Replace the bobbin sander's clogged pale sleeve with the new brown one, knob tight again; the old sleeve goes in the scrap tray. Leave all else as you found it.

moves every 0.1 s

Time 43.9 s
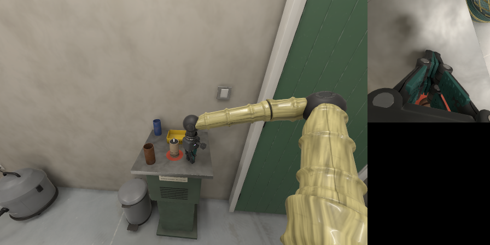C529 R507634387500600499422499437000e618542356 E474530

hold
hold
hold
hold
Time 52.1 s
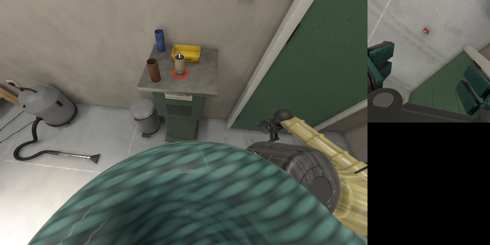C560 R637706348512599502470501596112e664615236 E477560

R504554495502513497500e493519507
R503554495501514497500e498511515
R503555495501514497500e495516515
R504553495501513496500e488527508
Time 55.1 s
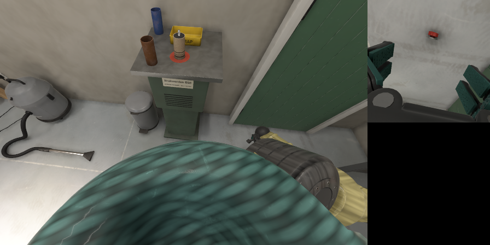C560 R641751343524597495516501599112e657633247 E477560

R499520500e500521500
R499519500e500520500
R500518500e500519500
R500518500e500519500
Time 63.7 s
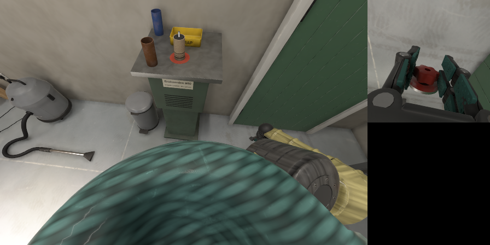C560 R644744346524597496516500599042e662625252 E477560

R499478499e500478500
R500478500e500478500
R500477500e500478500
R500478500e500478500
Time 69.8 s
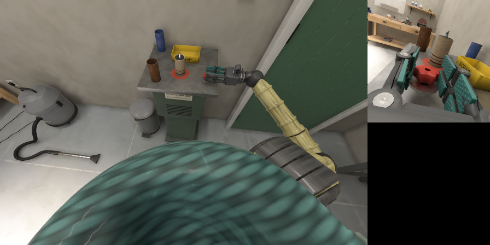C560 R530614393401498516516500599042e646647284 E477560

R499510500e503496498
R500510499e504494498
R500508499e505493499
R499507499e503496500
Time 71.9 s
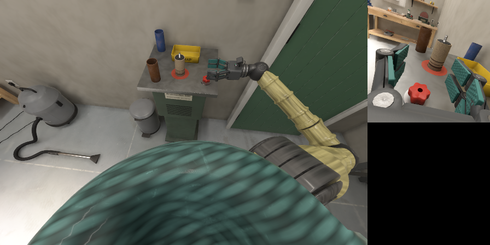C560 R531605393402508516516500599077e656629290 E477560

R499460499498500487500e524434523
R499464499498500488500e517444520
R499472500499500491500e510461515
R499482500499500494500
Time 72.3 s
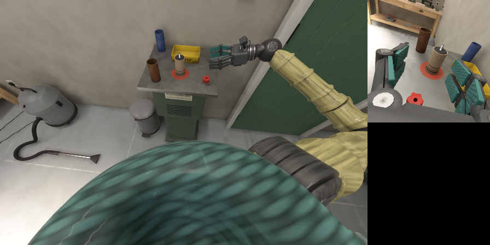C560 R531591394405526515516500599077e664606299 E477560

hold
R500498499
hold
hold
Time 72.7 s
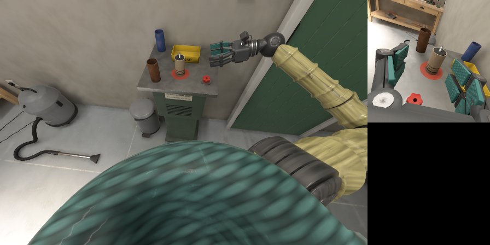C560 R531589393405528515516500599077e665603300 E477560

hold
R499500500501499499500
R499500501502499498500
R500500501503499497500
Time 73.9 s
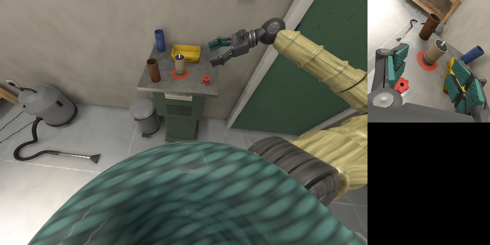C560 R531590397412547510496473596077e666587308 E477560

R498500506512490488500e498469516
R497500506512489488500e496466518
R497499507513488487500
R496499507513487487500
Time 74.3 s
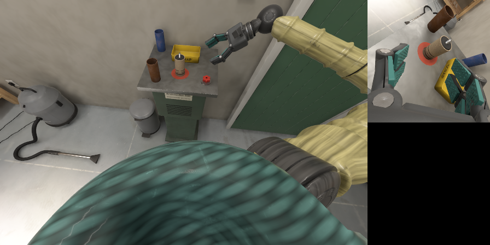C560 R530590400421561506474458587077e664573315 E477560

R495497508513486487500
R493498508513485486500
R492498508513484486500
R491497507513483486500e484465523
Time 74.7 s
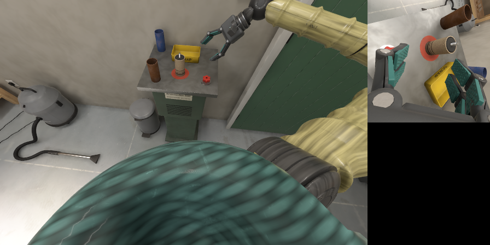C560 R527589404434575502446451568077e659557325 E477560

R490497507513482486500e481466524
R488497508512482487500e478466525
R486496508511481487500e478468524
R485496507510480487500
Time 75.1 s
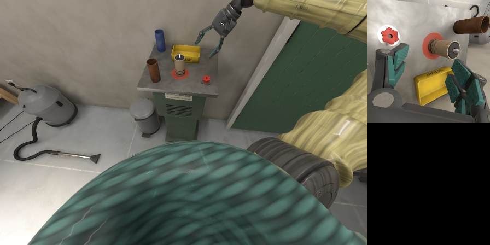C560 R522588407449586499421454541077e650543335 E477560

R484497506510480487500
R483496506509480488500
R482496505508480488500e471475523
R481497504507480489500
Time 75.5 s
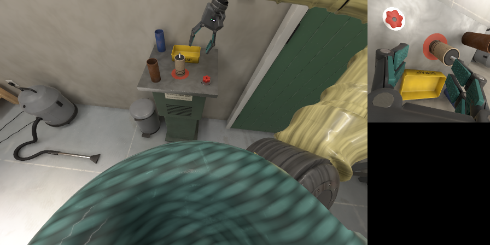C560 R515586410466594497406466509077e638530346 E477560

R481497504507480490500
R481497503506481490500
R480498501505482490500e470483519
R479498501505483491500
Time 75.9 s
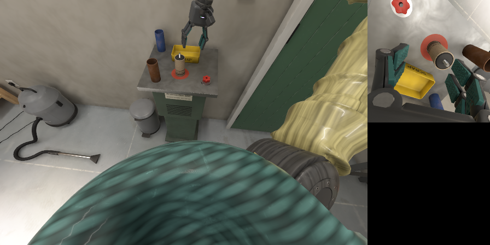C560 R507586411481598498404480479077e625522354 E477560

R481499502504484492500
R482498500503485493500
R482499500502486494500
R483499500502487494500e477493512
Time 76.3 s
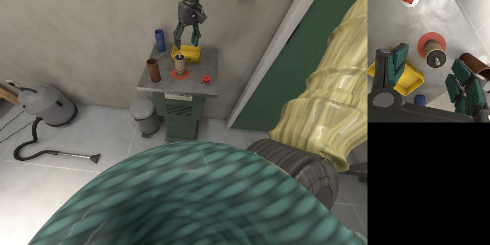C560 R499585412491600498410491457077e614516360 E477560

R485500499502488494500
R487500499502490495500
R488499499501492496500
R490499499501493497500
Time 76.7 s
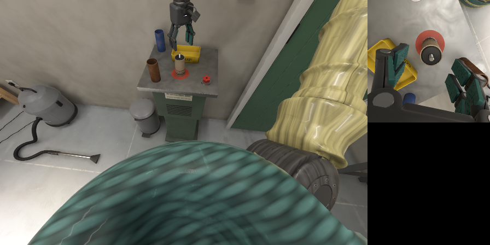C560 R494585411498600500417498445077e605513364 E477560

R493500499501494498500
R496500499500496499500
R498500499
hold
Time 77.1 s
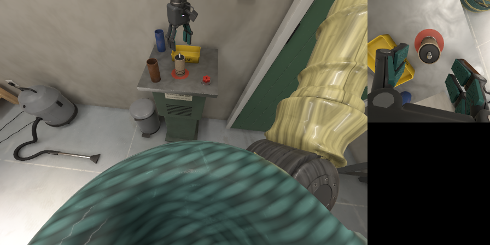C560 R492585411500600500420500441077e602512365 E477560

hold
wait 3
R498500499
hold
hold
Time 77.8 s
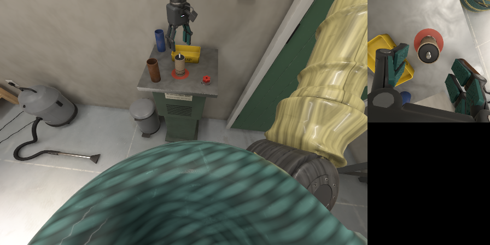C560 R492586411500600500420500441077e602512365 E477560

hold
R500509500
R500520500
R500530500
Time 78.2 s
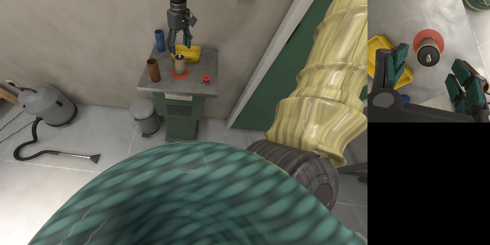C560 R492591411500600500420500441077e602514366 E477560

R500532500
R500530499
R500524500
R500520500
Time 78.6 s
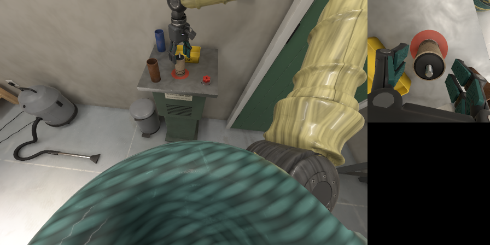C560 R492604411500600500420500441077e601518368 E477560

R499517500
R499509499
hold
R500499499
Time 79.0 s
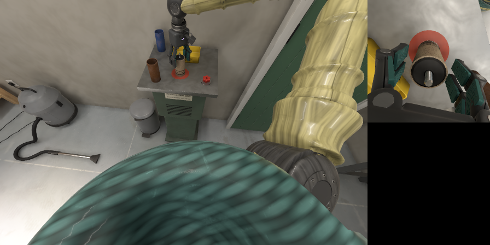C560 R492607411500600500420500441077e601519369 E477560

hold
R500500500500500500460
R499500500500500500460
R499499500500500500460
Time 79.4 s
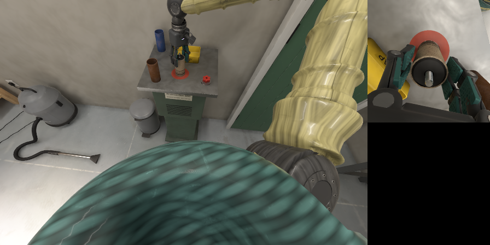C560 R492607411500600500420500441052e601520369 E477560

R499499500500500500460
R500500500500500500490
R500500500500500500490
R500498500500500500490
R499488499
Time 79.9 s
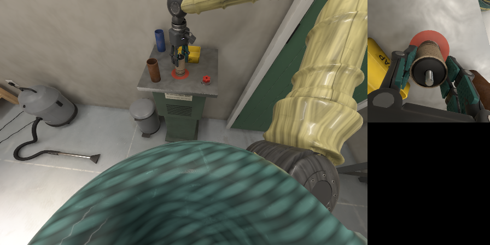C560 R492606411500600499420499441051e601519369 E477560

R499475499
R500465499
R500459500
R500457500
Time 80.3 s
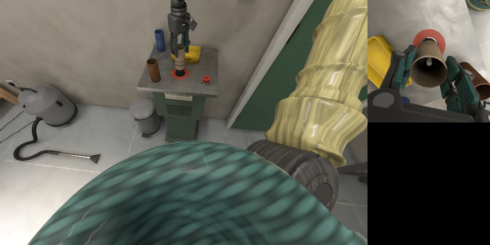C560 R492591411499600500420499441051e602515366 E477560

R499457499
R499457500
R499458500500500499500
R501462505
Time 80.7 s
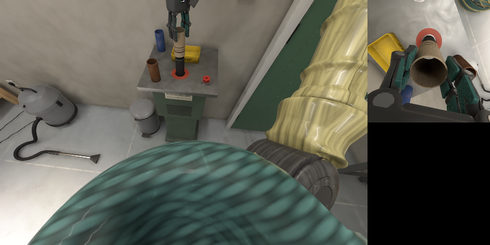C560 R492573411500600500420500441051e602508363 E477560

R503470513
R506483527
R510494539
R512500548
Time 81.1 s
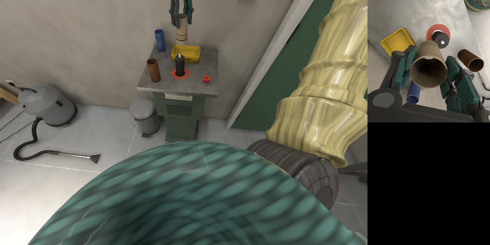C560 R495566425500600499420499441051e600507364 E477560

R512502550
R511508548
R510516545
R508531532
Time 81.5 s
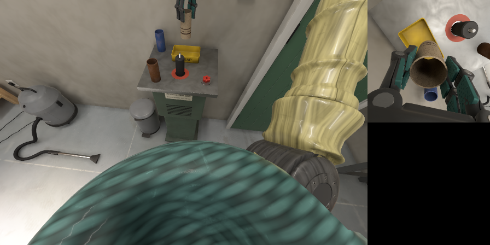C560 R500571444500600499420499441051e594511369 E477560

R504543518
R502542507
R500532501
R499517499
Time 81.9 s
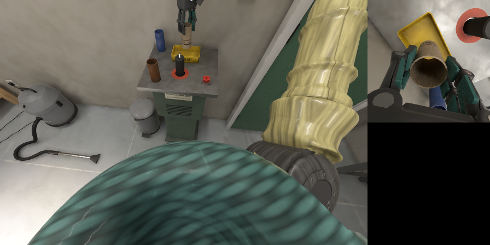C560 R501587447500600500420500441051e594518372 E477560

hold
hold
R500509499
R500520499
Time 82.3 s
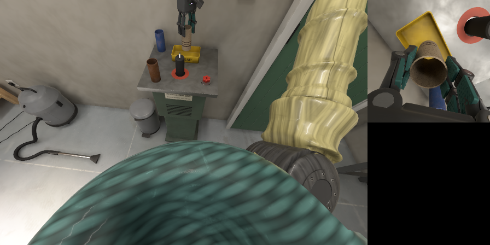C560 R501590448500600500420500441051e594519372 E477560

R500528500
R500529501
R500522500
R499513499
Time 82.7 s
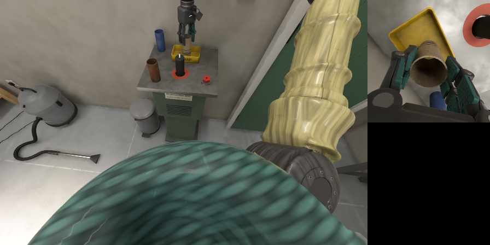C560 R501601448500600500420500441051e594523374 E477560

R499508499
R499507499
R500505500
hold
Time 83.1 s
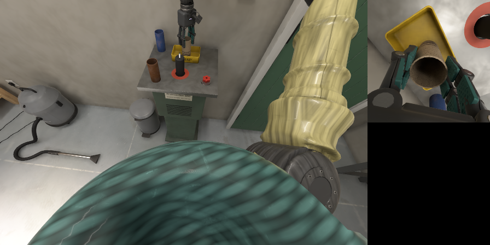C560 R501603448500600500420500441051e594524374 E477560

hold
hold
R499500500500500500527
hold
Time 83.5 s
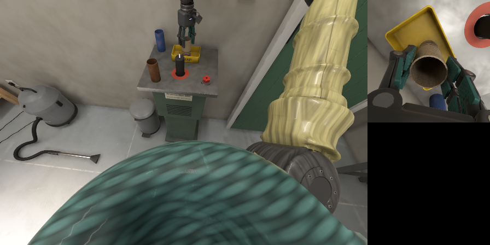C560 R501603448500600500420499441063e594524374 E477560

hold
hold
R500491499
R500477499
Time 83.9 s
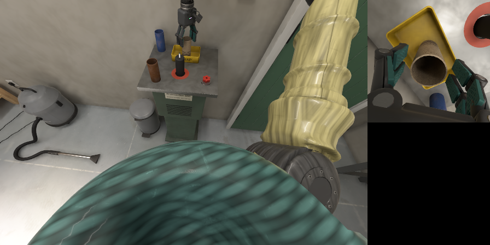C560 R501601448500600500420500441078e594524374 E477560

R498466496
R493463491
R484473482
R473487471
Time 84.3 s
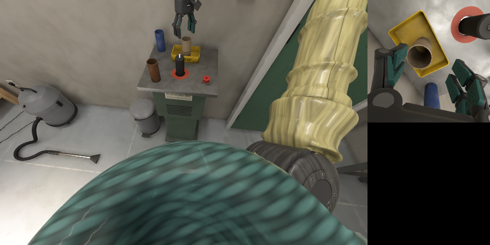C560 R497588442499600500419500441078e594518372 E477560

R466497463
R463499459
R463499458
R463500457
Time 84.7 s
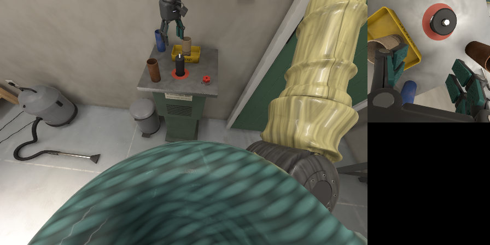C560 R481588425500600500420500441078e589514372 E477560

R463500458
R462500458
R463499459
R464499459
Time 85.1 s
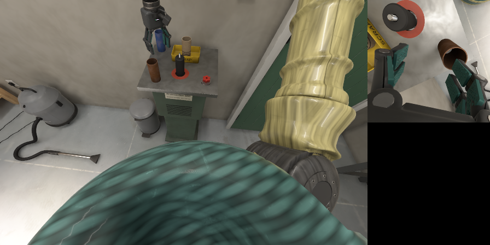C560 R465588407500600500420500441078e580509373 E477560

R470504466
R480511478
R490511489
R497506496
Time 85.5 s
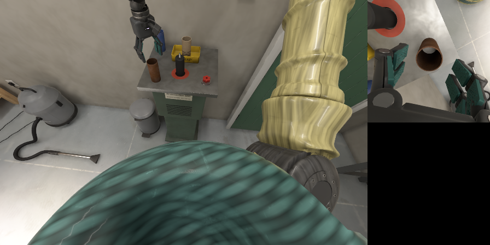C560 R458591399500600500420500441078e573507374 E477560

hold
hold
hold
R499509500
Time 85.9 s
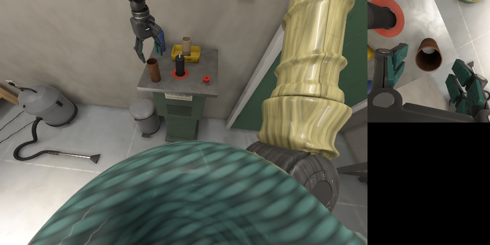C560 R458592399500600500420500441078e573508374 E477560

R499519500
R499523500
R500520501
R500517500
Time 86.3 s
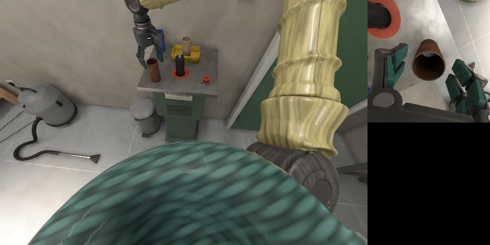C560 R458601399500600500420500441078e572511376 E477560

R500515499
R500509500
hold
hold
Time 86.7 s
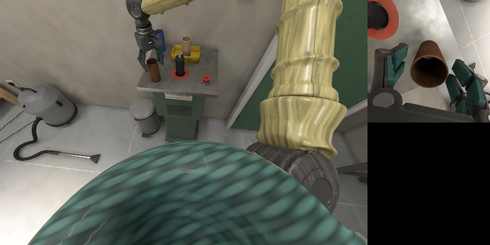C560 R458604399500600500420500441078e571513377 E477560

R499499499
hold
hold
R500500500500500500460
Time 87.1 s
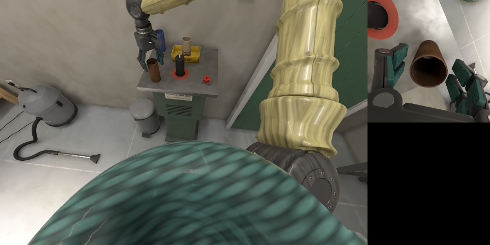C560 R457604399500600500420500441078e571513377 E477560

R500500500500500500460
R500500500500500500460
R500499499500500500460
R500500499500500500490
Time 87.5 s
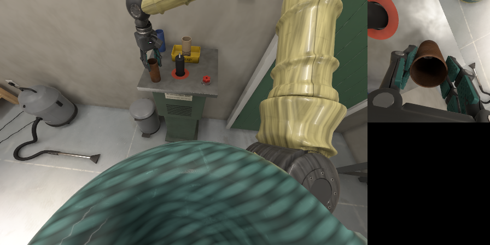C560 R458604399500600500420500441052e571513377 E477560

R500500500500500500490
R499493500500500500490
R499481500
R500467499
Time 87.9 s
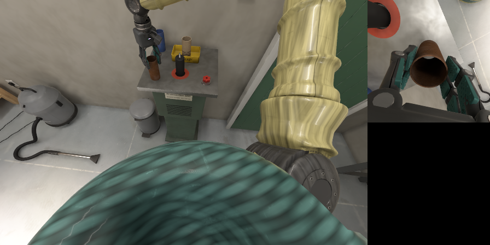C560 R457599399499600500420499441052e572511376 E477560

R501456499e503480489
R500451500
R500449500
R508453502500500499500
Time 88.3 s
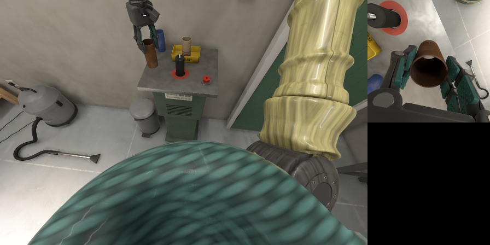C560 R458578399499600500420499441052e574503371 E477560

R521459508
R533471512
R542485515
R547496517
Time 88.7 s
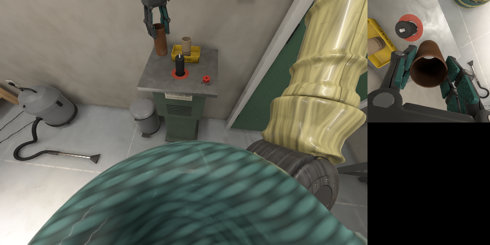C560 R473567405500600500420500441052e585502367 E477560

R547500517
R543504515
R535510512
R522516508
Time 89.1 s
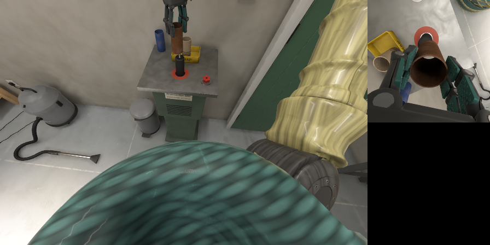C560 R490570411500600500420499441052e600507364 E477560

R509521504
R502519501
hold
R499501499
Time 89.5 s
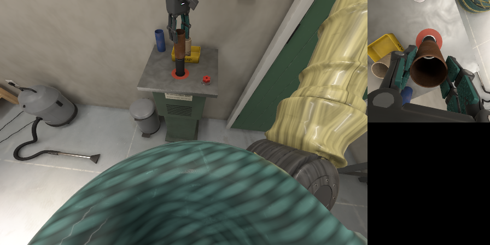C560 R492576411500600500420500441052e602510364 E477560

hold
hold
R499503499
R500506499
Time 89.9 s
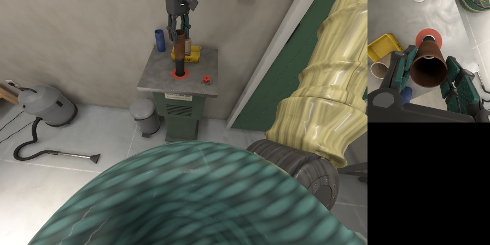C560 R492577411500600500420500441052e602511364 E477560

R500508499
R499509500
R499514500
R500522500
